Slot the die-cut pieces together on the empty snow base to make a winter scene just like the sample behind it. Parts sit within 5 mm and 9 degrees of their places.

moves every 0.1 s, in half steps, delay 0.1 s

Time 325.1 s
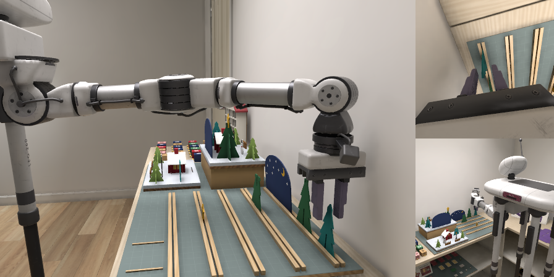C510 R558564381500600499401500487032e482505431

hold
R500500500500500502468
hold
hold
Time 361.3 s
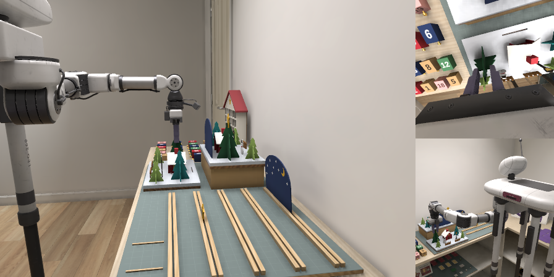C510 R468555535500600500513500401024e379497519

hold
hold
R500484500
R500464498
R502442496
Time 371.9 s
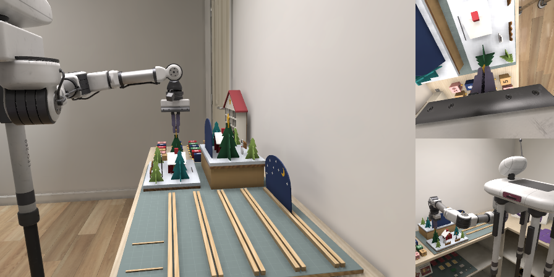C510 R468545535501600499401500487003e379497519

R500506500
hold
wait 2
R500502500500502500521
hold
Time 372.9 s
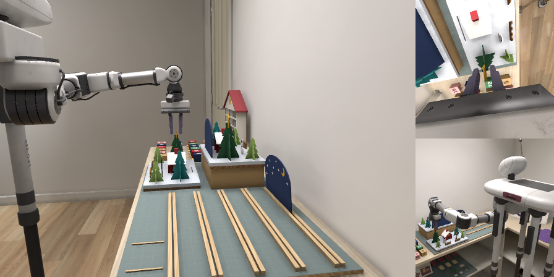C510 R468547535501600499401501487024e379498519

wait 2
R500498500
R500484498
R500466492
R504446472
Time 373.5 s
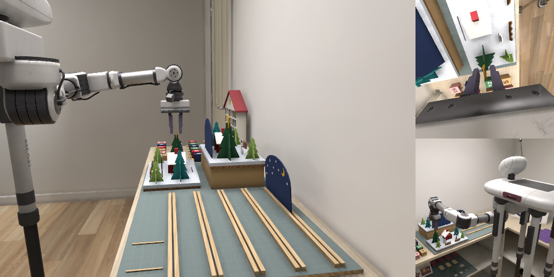C510 R468546535501600499401501487024e379497519

R510436448
R519444422
R531458406500498500508
R543474398
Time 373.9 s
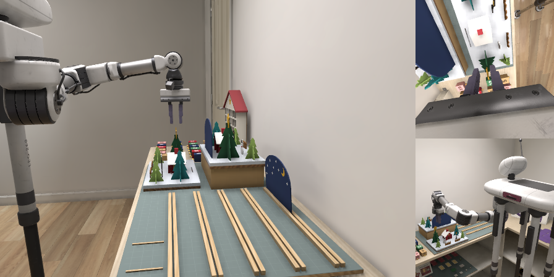C510 R470534525501600499401501487024e380491518

R553482398
R561492399
R569496405
R573500409
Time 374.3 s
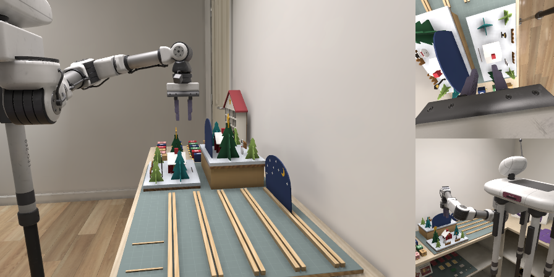C510 R480530504501600500401500486032e391487518

R577500411
R581502415
R583502419
R587502421
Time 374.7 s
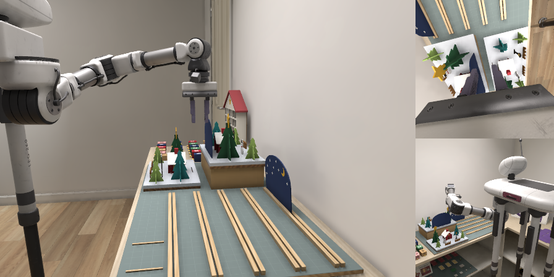C510 R495530486500600499401500486032e410484515

R589502423
R591502425
R591502427
R591502429
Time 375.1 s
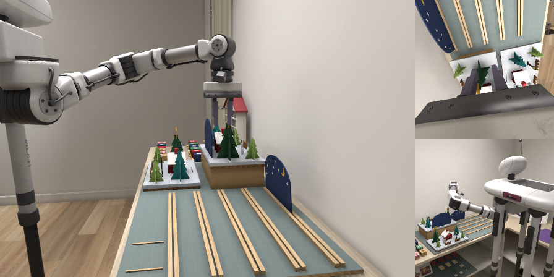C510 R514530470500600499401500486032e431483507

R593502431500500500500
R595506433
R595514435
R588526441
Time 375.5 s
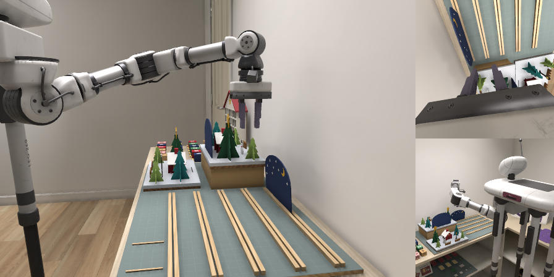C510 R533531455499600499401499486032e451484493

R578540449
R552552468
R528556486
R508546498
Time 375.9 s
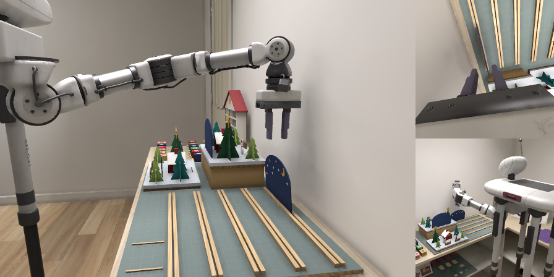C510 R548538444499600499401499486032e465489479

R502532500
R500520502
R500512502
R500506500
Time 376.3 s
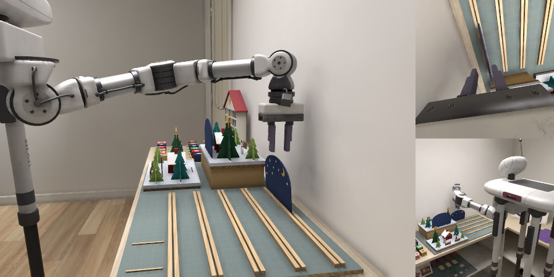C510 R549545444500600499401500486032e465493479

hold
hold
hold
R500512498
R500522498502502500500
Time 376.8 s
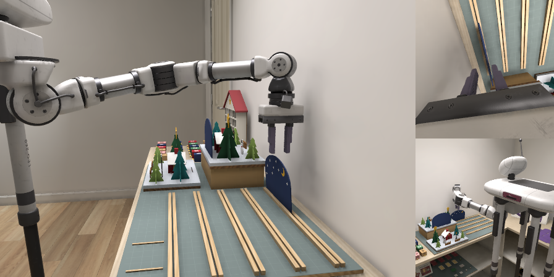C510 R549546444500600499401500486032e465493479

R500528498
R500526498
R500518500
R500512502
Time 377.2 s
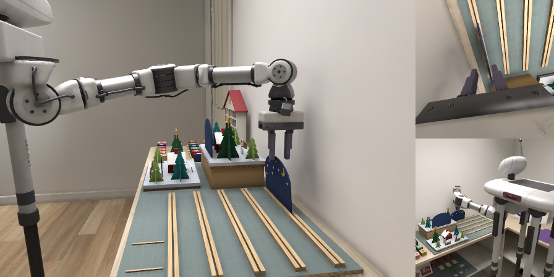C510 R549551444500600500401500487032e466495479

hold
hold
hold
R500500498500500500468
hold
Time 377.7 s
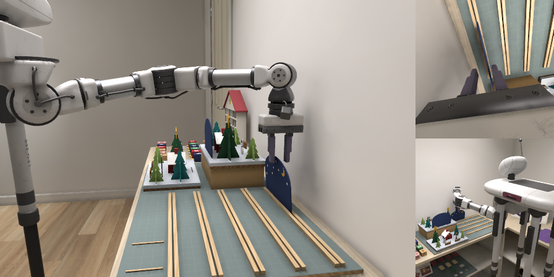C510 R549553444500600500401500487032e466496480

hold
hold
hold
hold
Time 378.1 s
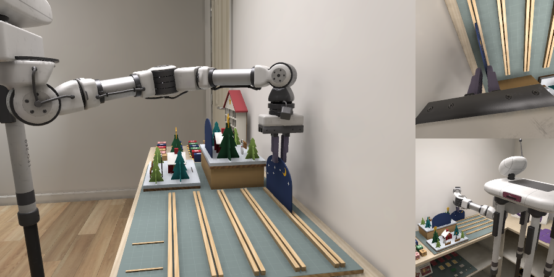C510 R549553444500600500401500487005e466496480

hold
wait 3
R500482500
R498462500
R490436500
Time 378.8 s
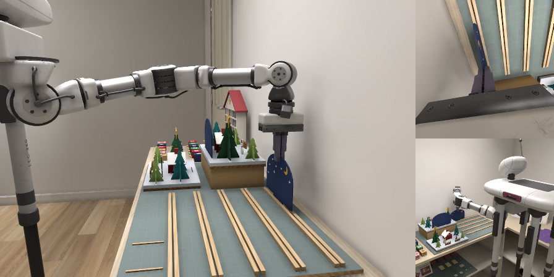C510 R549551444500600500401500487002e466495479

R476420500
R450416500
R424424503
R404442509
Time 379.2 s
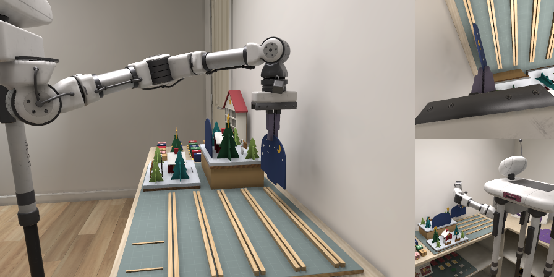C510 R542535444501600500401501487002e462488482

R392460513
R386476521
R386484529
R390490541
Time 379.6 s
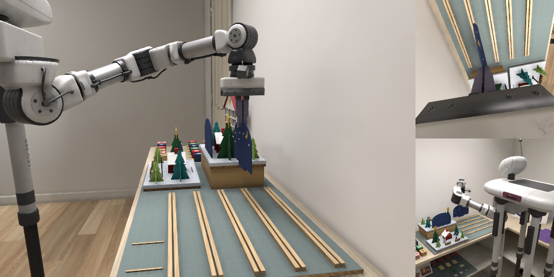C510 R520528447501600500401501487002e447481495

R394496551
R403502565
R411504577
R423504587
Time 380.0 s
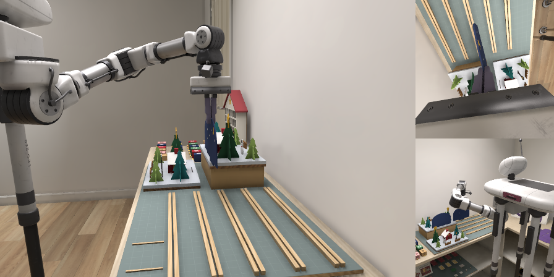C510 R500527458501600500401501487002e427479507

R435506597
R449508604
R461508610500498500500
R473508612
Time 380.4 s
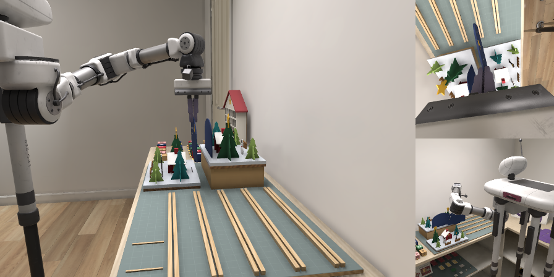C510 R487528478500600500401500487002e408483515

R481510614
R491520612
R497530606
R501544584
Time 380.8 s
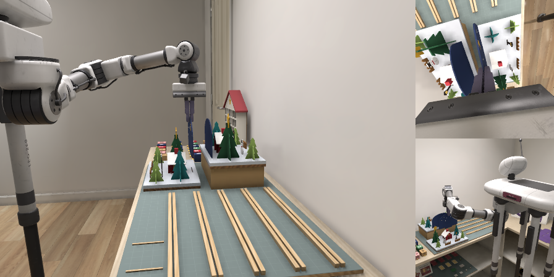C510 R484531501501600500401500487002e396488518

R500554558
R502552528
R502540510
R500526500
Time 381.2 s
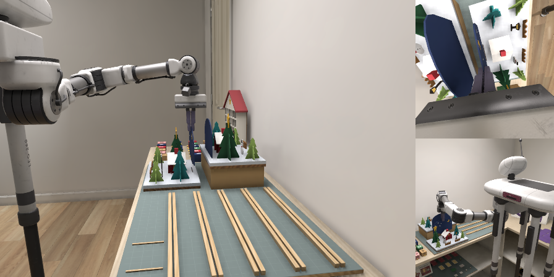C510 R484541512500600500401500487002e394494519

R500518498
R500510498
R500504500
hold
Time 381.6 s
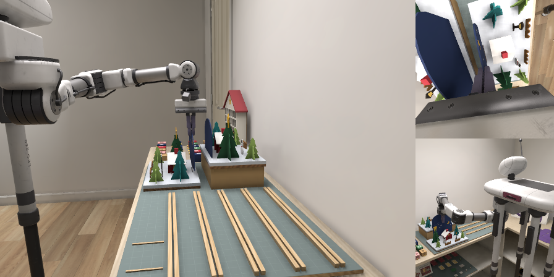C510 R484545512501600500401501486002e394496519

R500500500
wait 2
R500502500
R500506500500500502500
R500510500
R500510500
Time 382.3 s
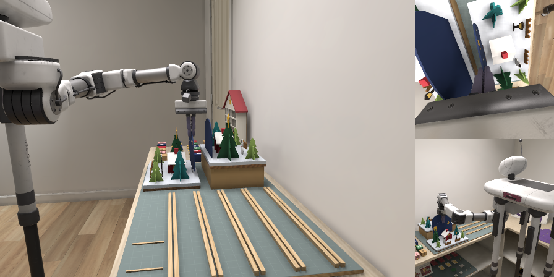C510 R484546512500600500401500486002e394496520

R498510500498502500500
R498508500
R500508500500500500500
R500508500
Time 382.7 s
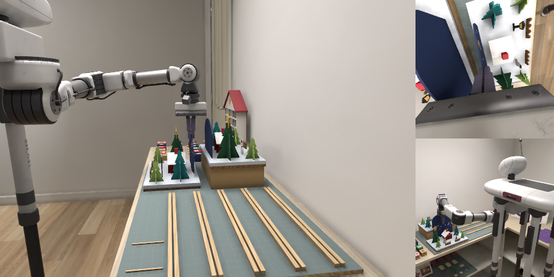C510 R484547512500600499401500487002e394497520

R500506500
R500506500
R500506500
R500508500
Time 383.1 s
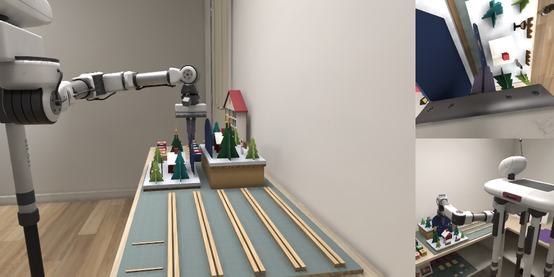C510 R484549512500600500401500487002e394498520

R500506500
R500506500
R500506500
hold
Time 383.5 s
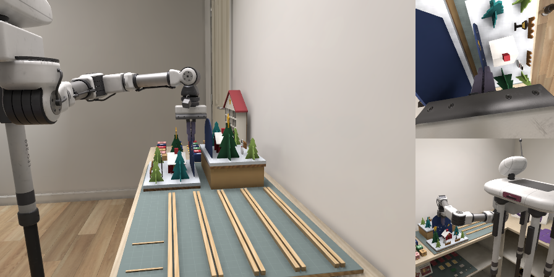C510 R484550512500600500401500487002e394499520

hold
hold
hold
hold
R500502500500500500522
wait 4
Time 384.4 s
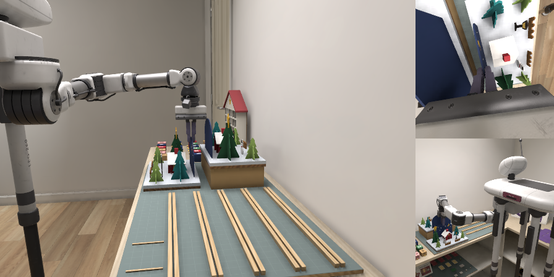C510 R484551512500600500401500487013e394499520

hold
hold
hold
hold
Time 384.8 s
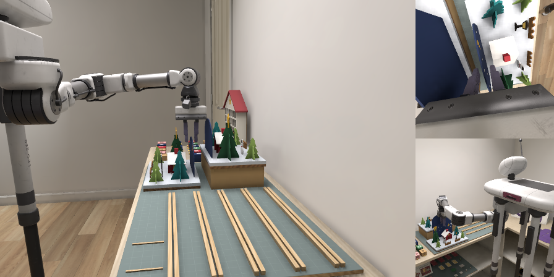C510 R484551512500600500401500487024e394499520

R500482500
R498464500
R492438500
R482424498
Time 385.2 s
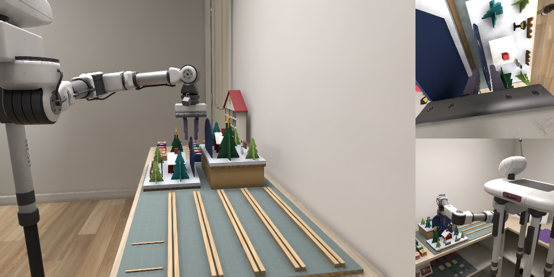C510 R484547512500600500401500487024e394497520

R460422494
R436436491
R422458491e426470489
R422476491e420462483
